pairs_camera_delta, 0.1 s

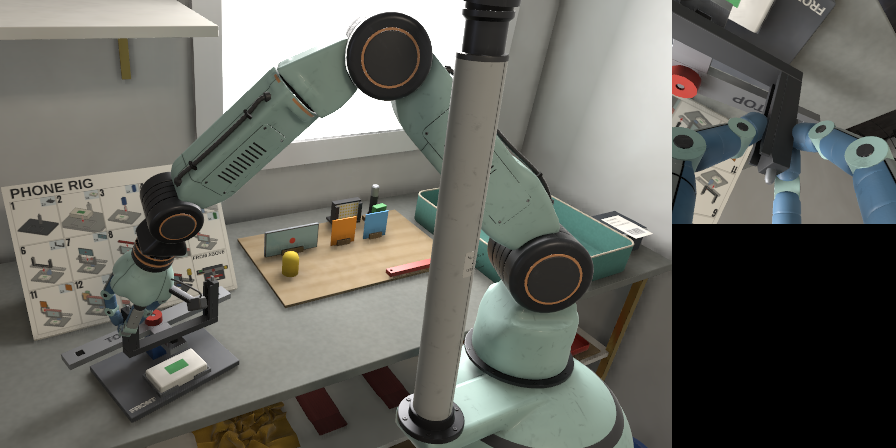R -335 155 897, -45 71 55, -65 17 -74, 13, tips 0 -20 148, 7 8 147, -9 8 147. Base. Camera 772, 8 -87 -48

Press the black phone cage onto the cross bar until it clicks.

position x=-1 y=+1 z=-1 grip=-13 thumb thumb_x=+0 thumb_y=+20 thumb_z=-10 index index_x=+1 index_y=-3 index_z=+0 middle middle_x=+1 middle_y=-3 middle_z=+0 | base forward=+0 left=+0 turn_left=+0.0
